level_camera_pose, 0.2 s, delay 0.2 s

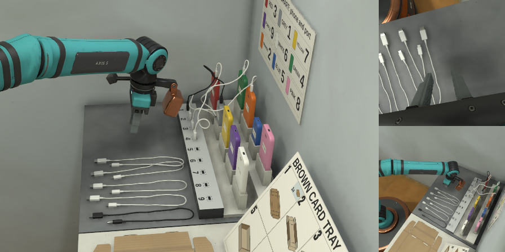R -129 873 1293, -19 98 -2, -14 0 99, 34. Base. Camera 976, 2 56 83, 100 -3 0
R468718573481598498486500599034 B500500500

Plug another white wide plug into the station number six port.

R454730564455589494486500599034
